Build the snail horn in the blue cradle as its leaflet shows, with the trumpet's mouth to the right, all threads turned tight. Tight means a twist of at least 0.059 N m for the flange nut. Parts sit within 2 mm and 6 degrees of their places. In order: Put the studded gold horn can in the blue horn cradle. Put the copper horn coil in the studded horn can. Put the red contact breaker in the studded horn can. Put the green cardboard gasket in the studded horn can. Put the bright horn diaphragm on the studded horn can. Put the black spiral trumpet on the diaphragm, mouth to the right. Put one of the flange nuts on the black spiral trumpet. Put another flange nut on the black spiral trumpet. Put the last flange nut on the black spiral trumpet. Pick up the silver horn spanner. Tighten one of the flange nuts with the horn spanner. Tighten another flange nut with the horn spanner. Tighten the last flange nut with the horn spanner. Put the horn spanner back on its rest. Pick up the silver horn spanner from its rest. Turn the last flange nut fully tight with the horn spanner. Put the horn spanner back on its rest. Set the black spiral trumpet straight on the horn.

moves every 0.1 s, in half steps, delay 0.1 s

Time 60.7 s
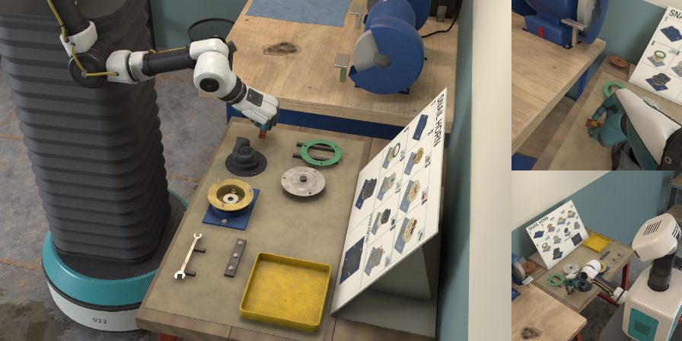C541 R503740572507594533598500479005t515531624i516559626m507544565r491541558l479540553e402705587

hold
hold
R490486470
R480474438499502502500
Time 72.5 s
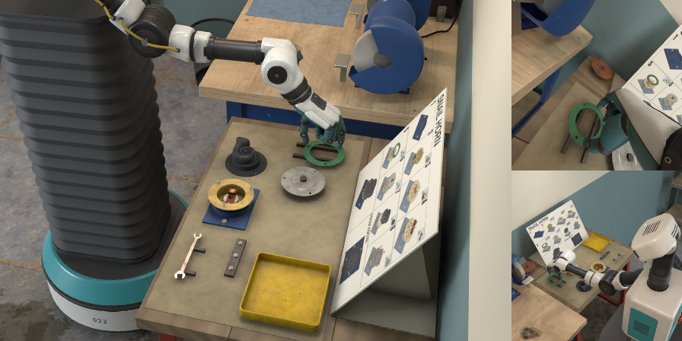C541 R537740554499600500597501475041t515510624i515588625m506543574r490540566l479539560e439683585

Rt500504500i500496500
Rt500503500i500495500
Rt500503500i500495500
Rt500503500i500495500
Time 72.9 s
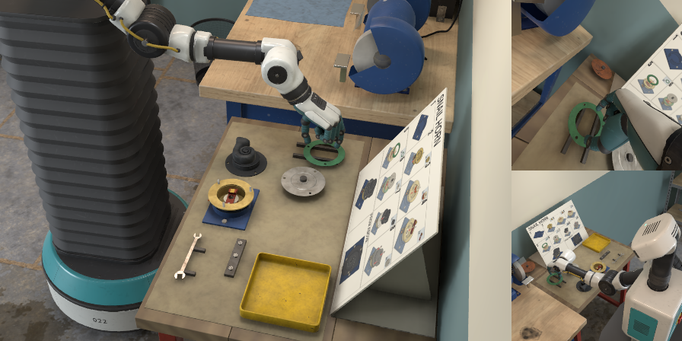C541 R537740554499600500597501475034t515514624i515582626m506543574r490540566l479539560e439683585

R497498503t500503500i500495500
R499508504t500503500i500495500
R499516504t500504500i500495500
Rt500504500i500495500
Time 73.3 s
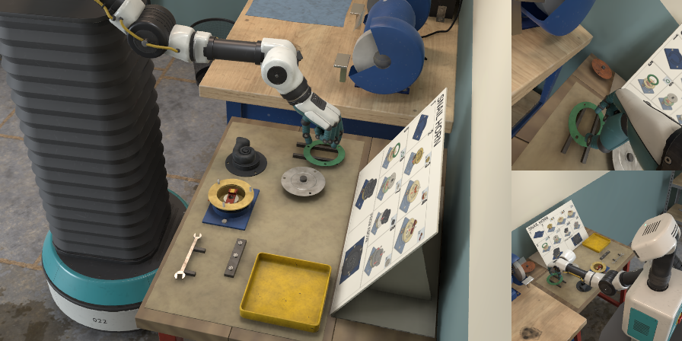C541 R537741554500600500597501475027t515518624i515576626m506543574r490540566l479539560e439683585

Rt500504500i500495500
Rt500504500i500495500
Rt500496500i500504500
Rt500483500i500518500
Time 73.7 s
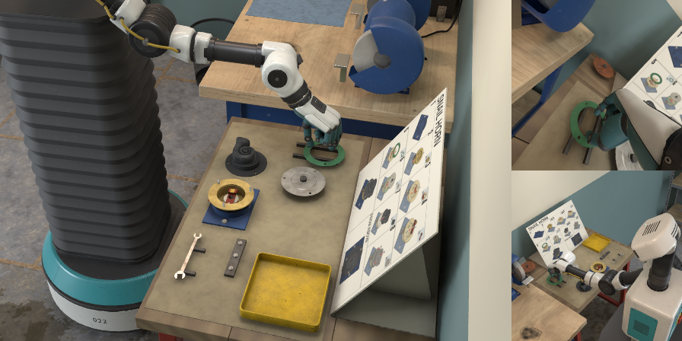C541 R537743554500600500597500475019t515522624i515570626m506543574r490540566l479539560e439683585

Rt500472500i500529500
Rt500471499i500528498
Ri500517497
hold
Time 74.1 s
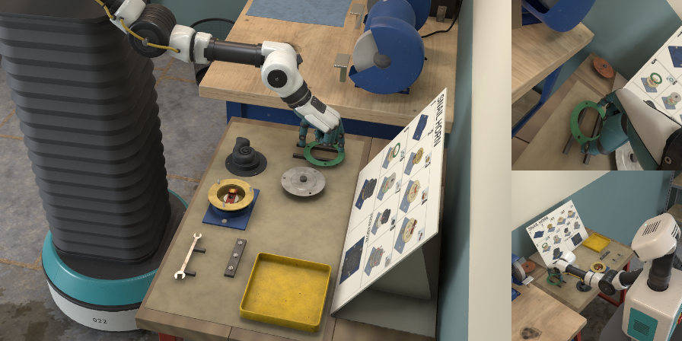C541 R537743554499600500597501475060t515496625i515599626m506543574r490540566l479539560e439683585

hold
hold
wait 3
R499484502
R499470502
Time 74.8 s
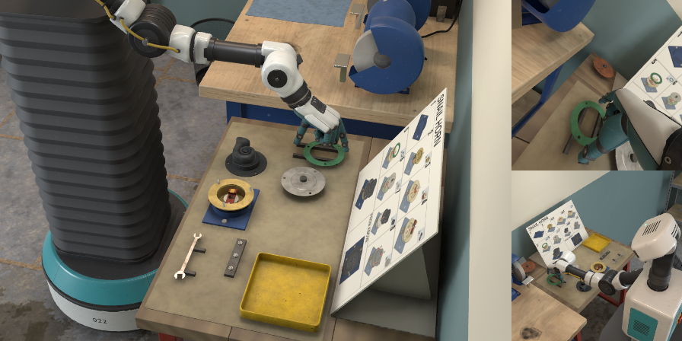C541 R537743554499600500597501475072t515488623i515605624m506543574r490540566l479539560e439683585

R499458502
R497458503
R497468503
hold
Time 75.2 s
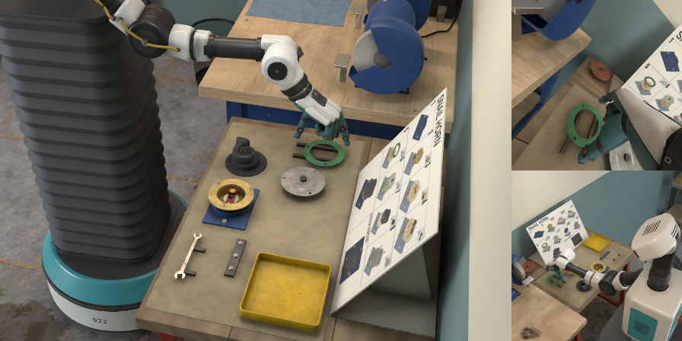C541 R537737554500600500597500475072t515488623i515605624m506543574r490540566l479539560e439684585

hold
hold
hold
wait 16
R506520500500498500500
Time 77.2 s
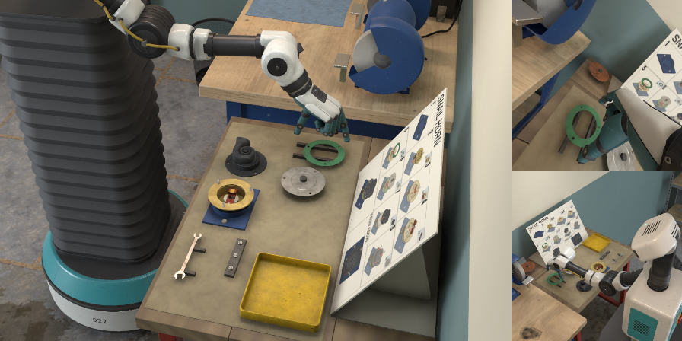C541 R537735554499600500597501475072t515488623i515605624m506543574r490540566l479539560e439684585

R512540498498496499500
R512538498
R504516500
hold
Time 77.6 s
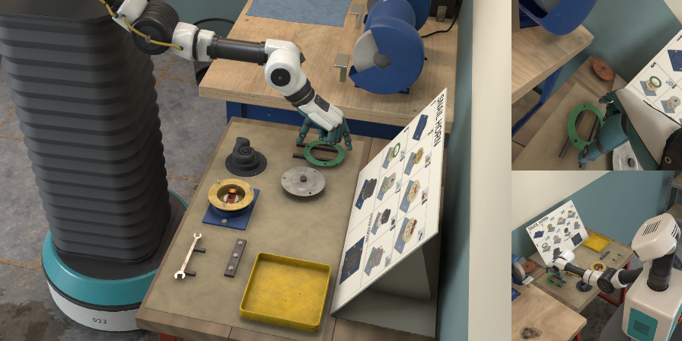C541 R539742553500600500597500477072t515488623i515605624m506543574r490540566l479539560e441680584

hold
hold
hold
hold
R499498502
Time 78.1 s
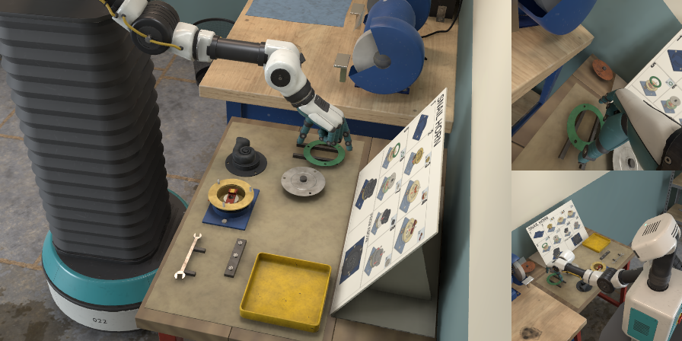C541 R539742553500600499597500476072t515488623i515605624m506543574r490540566l479539560e441681584

R499510502502500501500
R497524501
R497528501
R497522501
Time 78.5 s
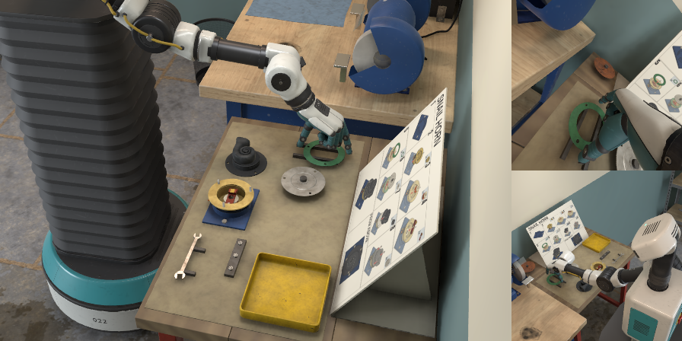C541 R539746553499600500597501476072t515488623i515605624m506543574r490540566l479539560e442679584

R499510502
hold
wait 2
Rt500509502i500489502
hold
